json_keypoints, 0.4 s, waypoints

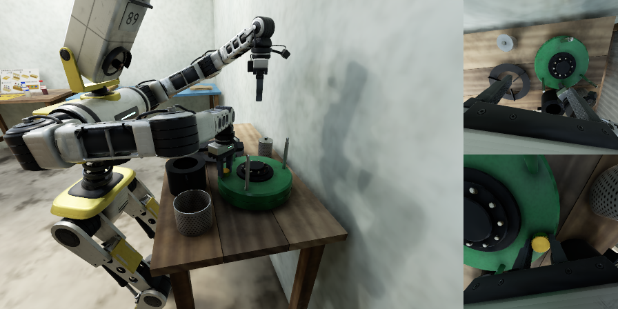R 392 73 887, 0 0 -100, -57 -82 0, 32. L 501 220 1136, 0 0 -100, 0 -100 0, 110. Base. Camera 504 -573 1290, -12 88 -45, 99 13 -1
{"right": {"points": [392.4, 72.4, 1006.6, 406.9, 94.4, 886.6, 377.0, 51.3, 886.6]}, "left": {"points": [500.7, 220.4, 1256.5, 500.9, 155.5, 1136.4, 500.8, 285.5, 1136.5]}, "base": [0.0, 0.0, 0.000]}

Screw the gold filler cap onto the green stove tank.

{"right": {"points": [392.9, 73.3, 1007.1, 410.5, 99.8, 886.8, 373.4, 45.9, 887.3]}, "left": {"points": [501.2, 220.9, 1256.4, 501.5, 156.0, 1136.3, 501.4, 286.0, 1136.4]}, "base": [0.1, 0.1, -0.001]}
